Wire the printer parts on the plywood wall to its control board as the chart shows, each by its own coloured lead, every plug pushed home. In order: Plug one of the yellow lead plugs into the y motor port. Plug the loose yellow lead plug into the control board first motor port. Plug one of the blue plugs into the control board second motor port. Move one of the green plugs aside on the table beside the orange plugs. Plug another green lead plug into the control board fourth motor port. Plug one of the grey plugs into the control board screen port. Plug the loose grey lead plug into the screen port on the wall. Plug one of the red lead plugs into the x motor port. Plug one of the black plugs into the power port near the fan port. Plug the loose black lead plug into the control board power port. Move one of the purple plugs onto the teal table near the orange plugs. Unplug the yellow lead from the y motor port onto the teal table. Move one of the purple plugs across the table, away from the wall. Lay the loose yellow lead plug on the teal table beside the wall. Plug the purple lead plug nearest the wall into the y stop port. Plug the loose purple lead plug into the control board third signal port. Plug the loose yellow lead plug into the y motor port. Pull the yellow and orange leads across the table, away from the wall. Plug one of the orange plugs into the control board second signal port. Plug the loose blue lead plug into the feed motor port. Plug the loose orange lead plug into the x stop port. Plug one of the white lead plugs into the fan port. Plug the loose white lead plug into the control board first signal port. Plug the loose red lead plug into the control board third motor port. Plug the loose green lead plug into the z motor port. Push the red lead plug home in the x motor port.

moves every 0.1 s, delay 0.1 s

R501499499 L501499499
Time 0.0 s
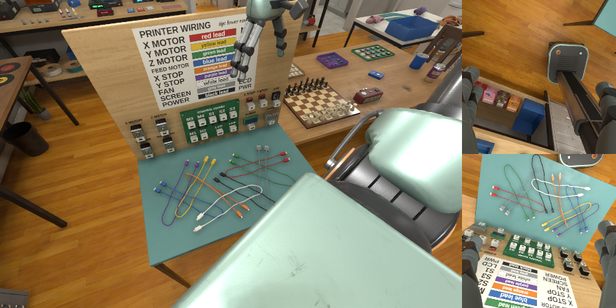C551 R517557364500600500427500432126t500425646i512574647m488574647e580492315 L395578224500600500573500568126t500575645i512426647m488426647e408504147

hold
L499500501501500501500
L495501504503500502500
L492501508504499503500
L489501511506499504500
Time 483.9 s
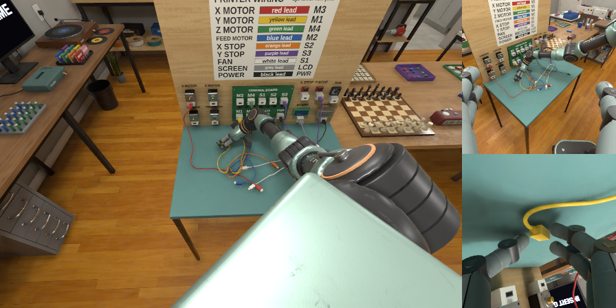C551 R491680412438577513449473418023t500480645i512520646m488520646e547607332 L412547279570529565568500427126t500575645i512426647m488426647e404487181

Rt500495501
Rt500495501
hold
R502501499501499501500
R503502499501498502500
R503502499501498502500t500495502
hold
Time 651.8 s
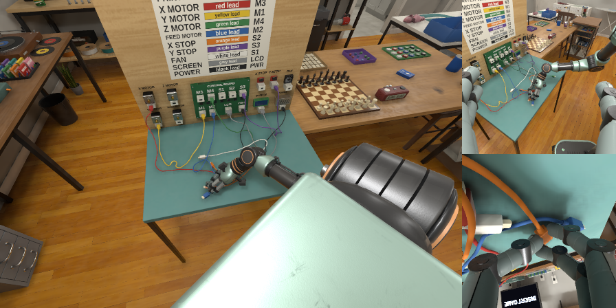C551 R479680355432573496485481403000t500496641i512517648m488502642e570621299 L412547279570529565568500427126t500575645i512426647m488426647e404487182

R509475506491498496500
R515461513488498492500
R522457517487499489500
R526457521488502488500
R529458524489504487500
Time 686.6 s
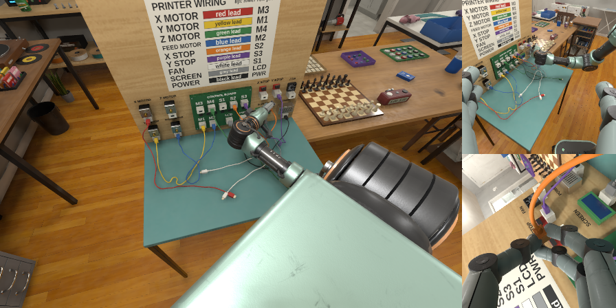C551 R539629415552519583450586511000t500495643i512513647m488501641e562619309 L412547279570529565568500427126t500575645i512426647m488426647e404487181

R500516537500499501500
R497511527
R497505515
hold
hold
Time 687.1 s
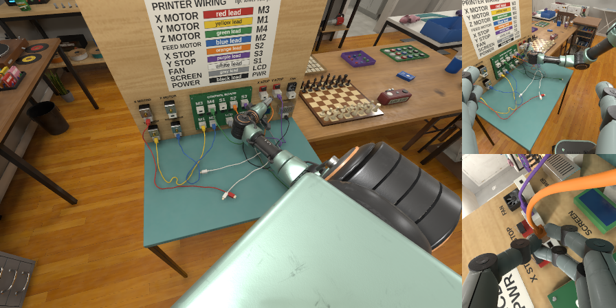C551 R540636430551519584450586511000t500495643i512513647m488501641e555618315 L412547279570529565568500427126t500575645i512426647m488426647e404487181

hold
hold
hold
R498499502499499500500
R496499505499499501500
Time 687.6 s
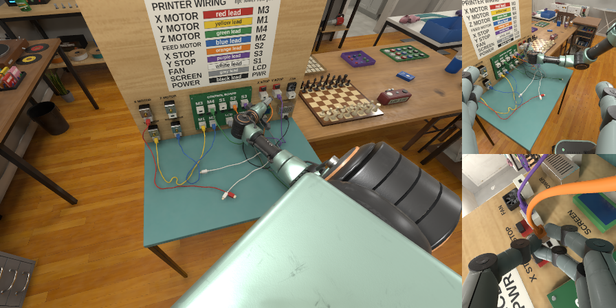C551 R539636430551520584449586511000t500495643i512513647m488501641e555618316 L412547279570529565568500427126t500575645i512426647m488426647e404487181

R496499506499499501500
R497499506498499501500
R498498506
R499498505
R500499504
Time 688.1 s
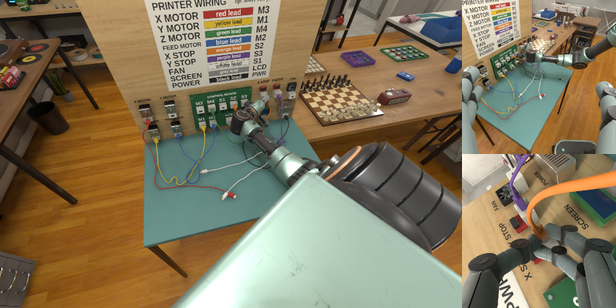C551 R538636433549522584448585508000t500495643i512513647m488501641e553617318 L412547279570529565568500427126t500575645i512426647m488426647e404487181

R499499504
R499499506
R499499507
R499499508
R500499510
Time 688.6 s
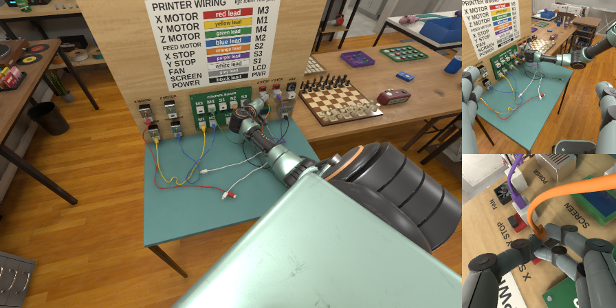C551 R537636436550523584448585508000t500495643i512513647m488501641e551616320 L412547279570529565568500427126t500575645i512426647m488426647e404488182

R500499511
R500499511
hold
hold
R500499505
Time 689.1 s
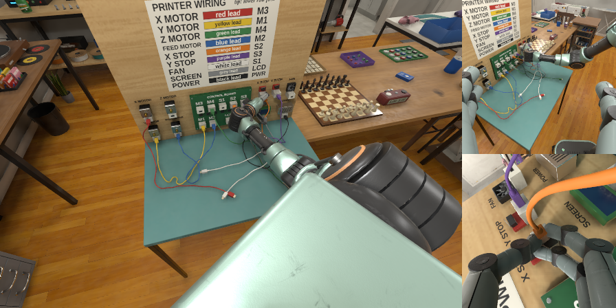C551 R536636438550523584448585507000t500495642i512513647m488501640e549616322 L412547279570529565568500427126t500575645i512426647m488426647e404488183

R501499502
R501499502
hold
R500499502
hold
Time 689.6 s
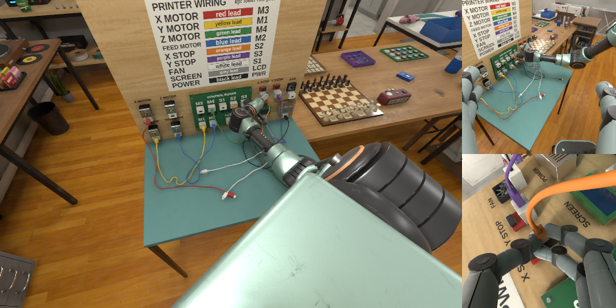C551 R537636436550523584448585507000t500495643i512513647m488501641e550616320 L412547279570529565568500427126t500575645i512426647m488426647e404487182

Rt500505496i500493496
Rt500487498i500511500
Rt500490496i500512499
Rt500490496i500513500
Rt500491501i500504501m500498500
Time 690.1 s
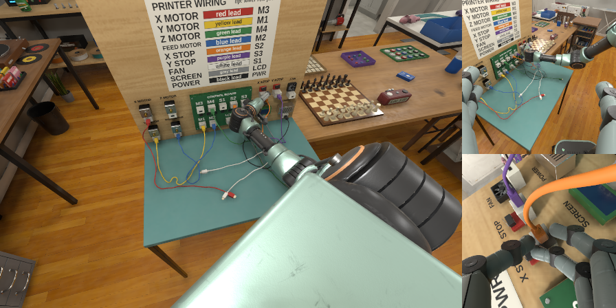C551 R537636436549523584448585507007t500486640i512522646m488497638e550616320 L412547279570529565568500427126t500575645i512426647m488426647e404487182

Rt500496503i500496501m500499501
Rt500499504i500493501m500500502
Rt500500504m500501501
Rt500499503i500498500m500501500
Rt500498502i500499499m500502499
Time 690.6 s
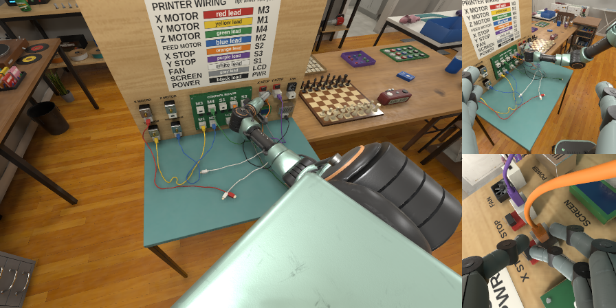C551 R537636437549523584448585508011t500480644i512519647m488497639e550616320 L412547279570529565568500427126t500575645i512426647m488426647e404487181

hold
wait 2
R499495486m500500501
R497491473500499501500
R495487463499495504500
R491485459497491508500
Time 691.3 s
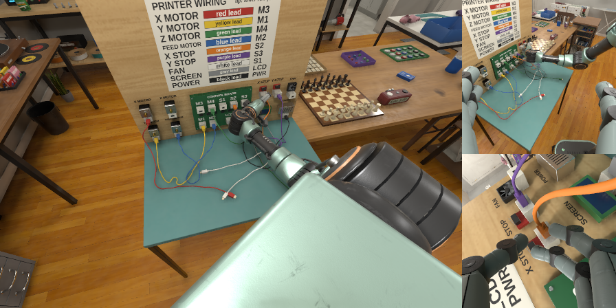C551 R536634429547523585447584506012t500479645i512519647m488498639e554617317 L412547279570529565568500427126t500575645i512426647m488426647e404487181

R483485458494484514500t500499501i500501500
R473487459491477519500
R465493461487472520500
R460501461484471520500
R457511460482471519500
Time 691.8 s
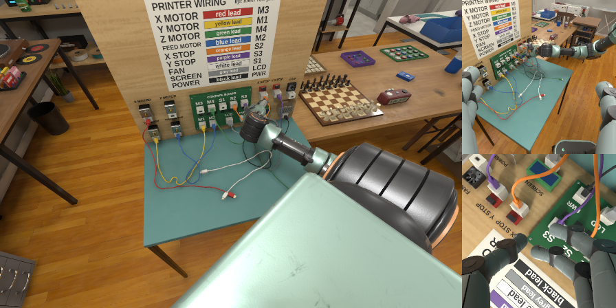C551 R521629409505545589429565471013t500478646i512520647m488498639e581609312 L412547279570529565568500427126t500575645i512426647m488426647e404488182

R458520462481472517500
R460527464479473515500
R463532467479474513500
R468534472481477510500
R472534476482479508500
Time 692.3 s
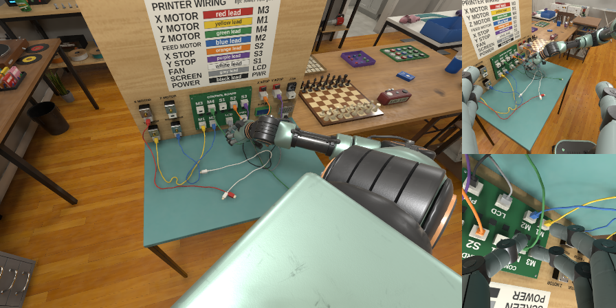C551 R499643389453566559442528423013t500478646i512520647m488498639e595592316 L412547279570529565568500427126t500575645i512426647m488426647e404487182

R474534479482480506500
R475536480482480505500
R476536482481478504500
R478534485480477503500
R481528489483480502500
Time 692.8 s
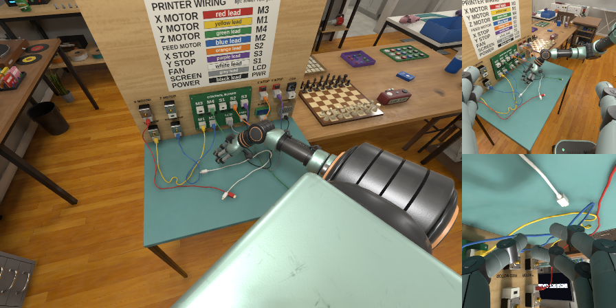C551 R486662379433573514473494404013t500478646i512520647m488498639e581609312 L412547279570529565568500427126t500575645i512426647m488426647e404487182

R486520492489487501500
R494511496495494500500
R499503498
hold
hold
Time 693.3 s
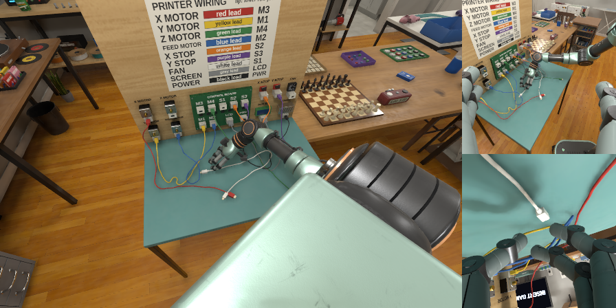C551 R481670375432573493489480403013t500478646i512520647m488498639e565615315 L412547279570529565568500427126t500575645i512426647m488426647e404487181

R496505497500499500500
R491510495
R487513494500498500500
R487514495501497499500
R489514495
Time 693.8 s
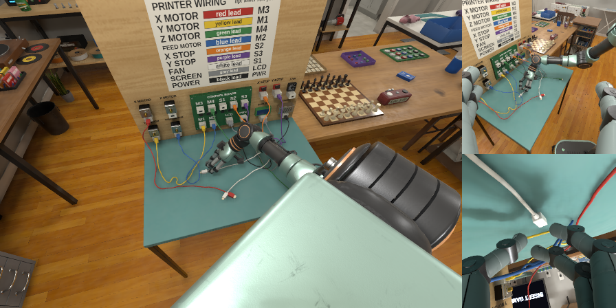C551 R477675374432573491492480402013t500478646i512520647m488498639e561617314 L412547279570529565568500427126t500575645i512426647m488426647e404487181

R493512497
R497510498
R499507499
hold
Rt500499500
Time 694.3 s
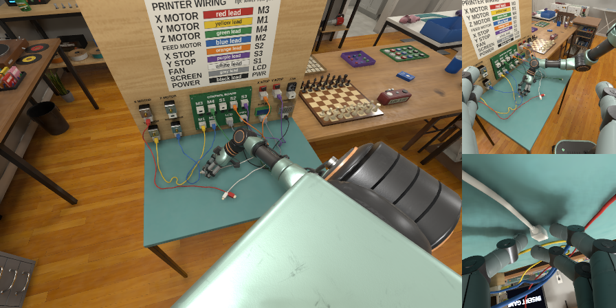C551 R474680373432573491493481402013t500479645i512520647m488498639e555620313 L412547279570529565568500427126t500575645i512426647m488426647e404487181

Rt500498500
Rt500497500
Rt500504500i500496500m500509507
Ri500495500m500508507
Ri500495500m500506506
Rt500504500i500495500m500501502
Rt500504500i500495500m500499501
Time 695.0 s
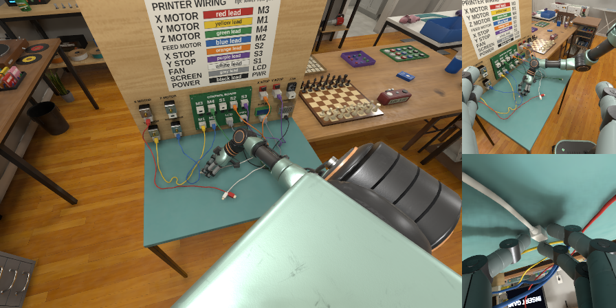C551 R474680373433573491493481402012t500482645i512517647m488505646e555620313 L412547279570529565568500427126t500575645i512426647m488426647e404487182

Rt500504500i500494500
Rt500504500i500494499
Rt500504500i500493499
Rt500504500i500493499
Rt500504498i500494498m500496498
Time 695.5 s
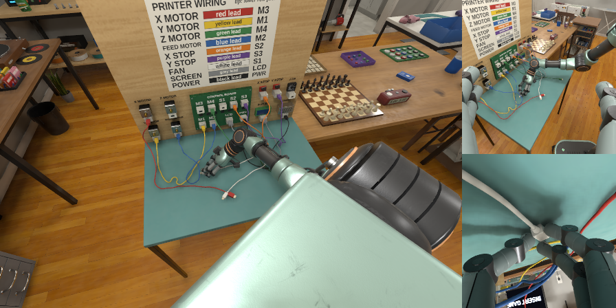C551 R474680373433573490493480402005t500487645i512514648m488504647e555620313 L412547279570529565568500427126t500575645i512426647m488426647e404487182

Rt500515492i500485493m500487493
Rt500525485i500477488m500480488
Rt500526484i500473486m500480488
Rt500524486m500484490
Rt500522487i500472486m500485491
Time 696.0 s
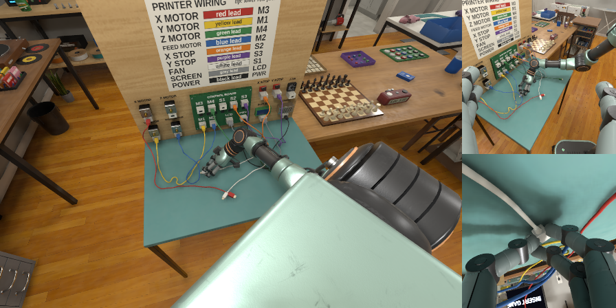C551 R474680373433573490493480402000t500492643i512514647m488496642e555620313 L412547279570529565568500427126t500575645i512426647m488426647e404487182

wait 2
Rm500503498
hold
Rm500502497
Ri500471485m500498496
Rm500497497
hold
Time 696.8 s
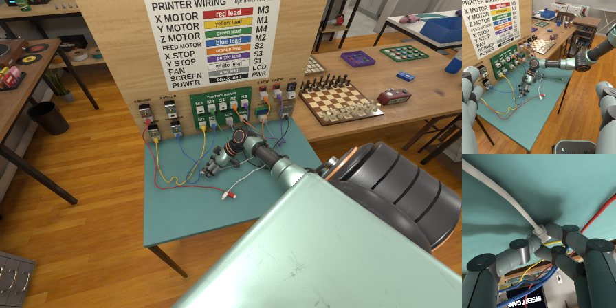C551 R474680373432573490493480402000t500494642i512515647m488501641e555620313 L412547279570529565568500427126t500575645i512426647m488426647e404487182

hold
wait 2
R506490499493506500500
R512477499486513500500
R516463498480519499500
R519454495475521498500
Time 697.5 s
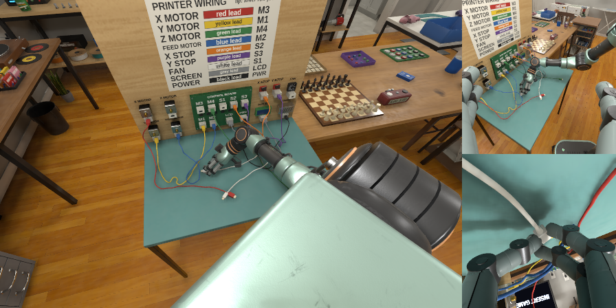C551 R476676373432572490484471406000t500494642i512515648m488501641e559618313 L412547279570529565568500427126t500575645i512426647m488426647e404487181

R520449492474520496500
R518447491476519495500
R517448489480516493500
R516450489482513491500
R513458490486510491500
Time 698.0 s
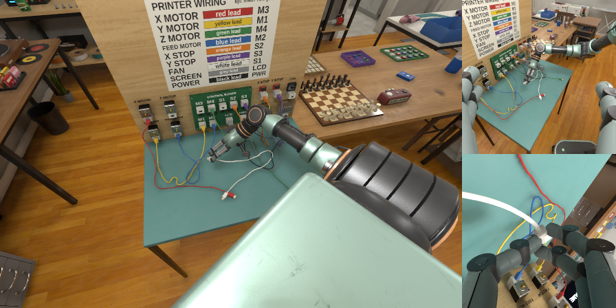C551 R485650369433573484451441436000t500494642i512515648m488501641e578606319 L412547279570529565568500427126t500575645i512426647m488426647e404487181

R509469492490507493500
R505483495495504496500
hold
R501499499
hold
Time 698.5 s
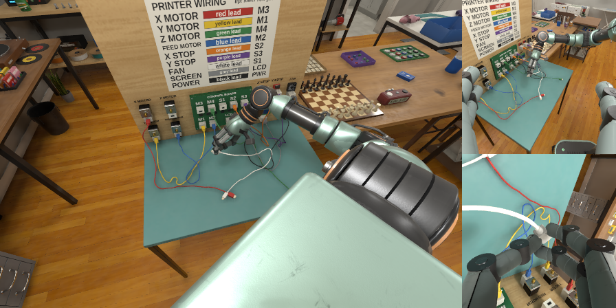C551 R490637366439577480438438452000t500494642i512515648m488501641e585595325 L412547279570529565568500427126t500575645i512426647m488426647e404487181

hold
hold
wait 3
B499498497
B495489485
B489475467
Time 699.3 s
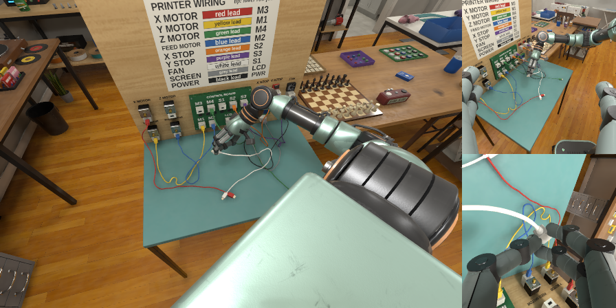C551 R490637366439577480438438452000t500494642i512515648m488501641e584595325 L412547279570529565568500427126t500575645i512426647m488426647e405487181

B483464451
B480458443
B481461447
B486469458
B492482475
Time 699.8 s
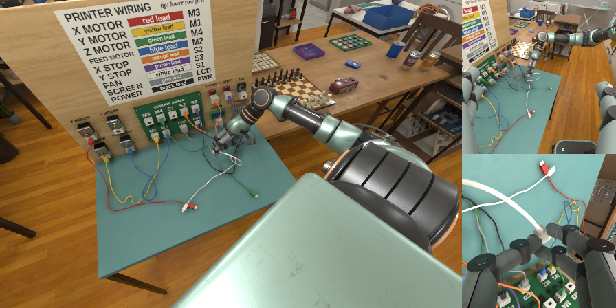C552 R489638365438576479439437452000t500495642i512515648m488501641e582594323 L412546278570530565568500427126t500575645i512426647m488426647e401487179

hold
hold
hold
hold
hold
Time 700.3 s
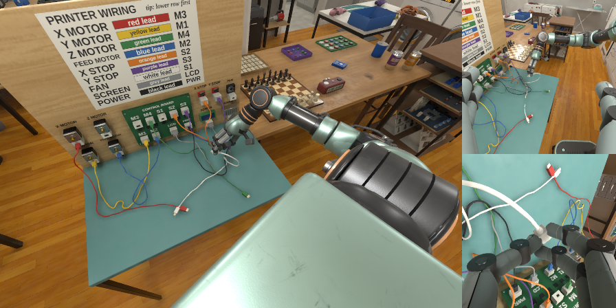C551 R490637366439577480438438451000t500495642i512515648m488501641e587595326 L412547279570528565568500427126t500575645i512426647m488426647e406488182

hold
hold
hold
hold
hold
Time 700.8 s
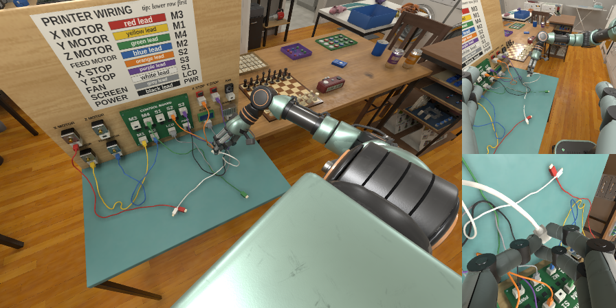C551 R490637366439577480438438452000t500495642i512515648m488501641e584595325 L412547279570529565568500427126t500575645i512426647m488426647e404487182

hold
hold
R511496509503499497500
R519493519505497494500
R527491530507497492500
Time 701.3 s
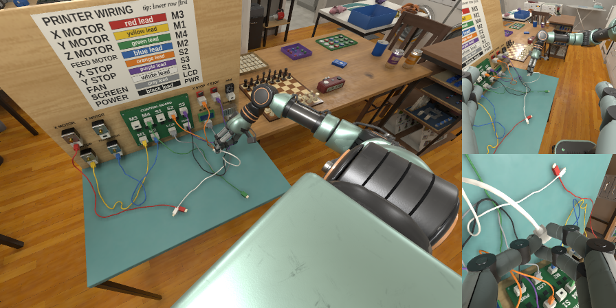C551 R492637369441579481437441450000t500495642i512515648m488501641e585594325 L412547279570529565568500427126t500575645i512426647m488426647e404487181

R531490536508499491500
R532491540508503492500
R532492543507506493500
R528496545507510495500
R523499547507513497500
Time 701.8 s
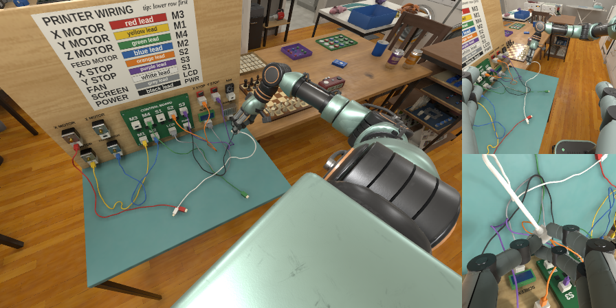C551 R508633390452588493428457446000t500495642i512515648m488501641e586585331 L412547279570529565568500427126t500575645i512426647m488426647e404487181

R517502548508516500500
R511505549508519502500
R505508550509521505500
R498511550510522508500
R491512549510523510500
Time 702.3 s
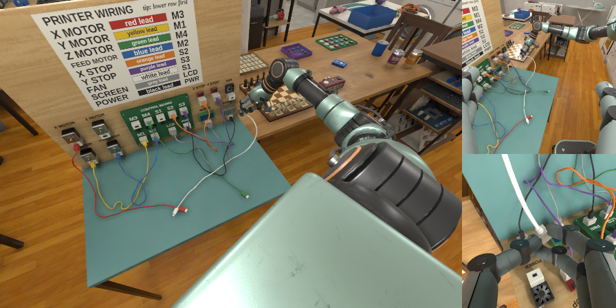C551 R515636417452585520415460466000t500495642i512515648m488501641e580588333 L412547279570529565568500427126t500575645i512426647m488426647e404487181

R486512545510522510500
R484510536509518509500
R486507526508514507500
R492503513505508504500
R497500504
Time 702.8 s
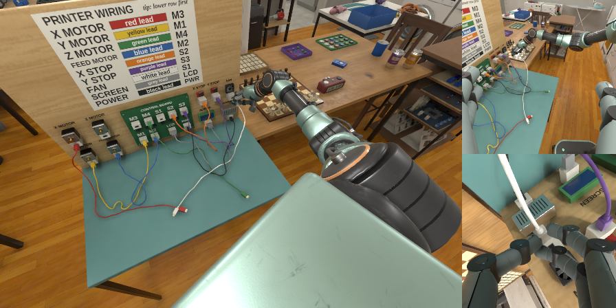C551 R509641437451573547414450487000t500495642i512515648m488501641e566597334 L412547279570529565568500427126t500575645i512426647m488426647e404487181

R500498499
hold
R500499499501500500500
R500499499
hold
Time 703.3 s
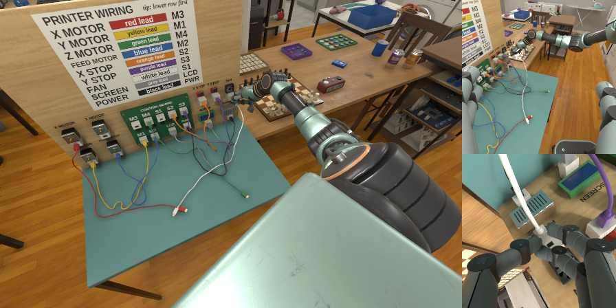C551 R509641438451572549414450487000t500495642i512515648m488501641e565598335 L412547279570529565568500427126t500575645i512426647m488426647e404487181

hold
R500498499
R499497502501500501500
R498497505502499501500
R497497506502499501500
R497498505501499501500
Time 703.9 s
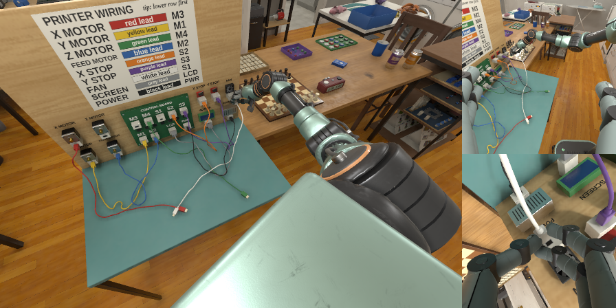C551 R508641439450571549415450486000t500495642i512515648m488501641e564598335 L412547279570529565568500427126t500575645i512426647m488426647e404487181

R497498504
R498498503
R498498503
R498499504
R497499505
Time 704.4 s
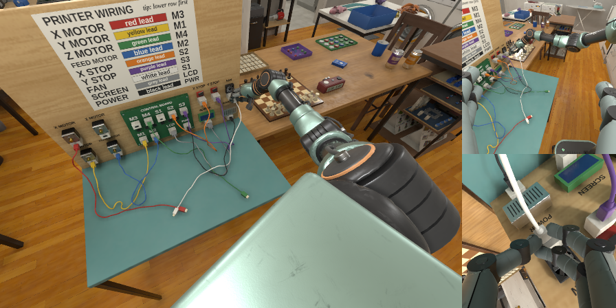C551 R507641442449570549415449485000t500495642i512516648m488501641e560597337 L412547279570529565568500427126t500575645i512426647m488426647e404487181

R497499506
R496500508
R495500509
R495500509
R496500507
